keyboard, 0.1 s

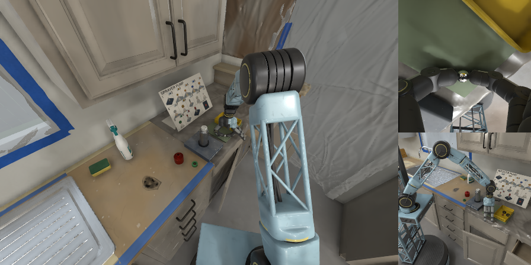R 180 710 697, 0 100 0, 100 0 -7, 16, tips 0 -23 157, 30 121 160, 0 16 159, -30 124 157. Base. Head 10 44. Camera 1640, 0 70 72, 100 0 0

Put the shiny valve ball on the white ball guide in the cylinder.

> x16 thumb 0 1 -1 index 0 -4 4 middle 0 -4 -1 ring 0 -1 1
